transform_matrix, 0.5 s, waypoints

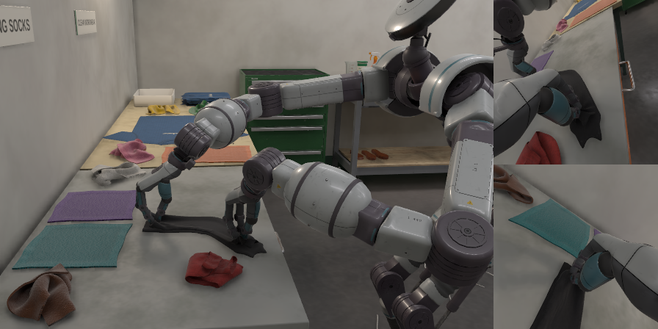R 927 53 836, 0 0 -100, 100 -8 0, 0, tips 22 52 151, 30 68 154, 6 67 153. L 684 198 835, 0 0 -100, -50 86 0, 0, tips 21 -56 150, 30 -68 153, 6 -68 153. Base. Camera 817 1332 1394, -12 -95 -30, -99 12 1
right matrix: 0.085 0.996 -0.002 0.927 0.996 -0.085 0.001 0.053 0.001 -0.002 -1.000 0.836; gripper: 0.000; thumb: 0.022 0.052 0.151; index: 0.030 0.068 0.154; middle: 0.006 0.067 0.153
left matrix: -0.864 -0.504 -0.005 0.684 -0.504 0.864 0.002 0.198 0.003 0.004 -1.000 0.835; gripper: 0.000; thumb: 0.021 -0.056 0.150; index: 0.030 -0.068 0.153; middle: 0.006 -0.068 0.153
base: 0.000 0.000 0.000

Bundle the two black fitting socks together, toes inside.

right matrix: 0.085 0.996 -0.002 0.932 0.996 -0.085 0.001 0.050 0.001 -0.002 -1.000 0.823; thumb: 0.024 0.070 0.144; index: 0.029 0.053 0.148; middle: 0.006 0.063 0.150
left matrix: -0.864 -0.504 -0.005 0.682 -0.504 0.864 0.002 0.199 0.004 0.004 -1.000 0.822; thumb: 0.024 -0.070 0.144; index: 0.029 -0.056 0.149; middle: 0.006 -0.064 0.151
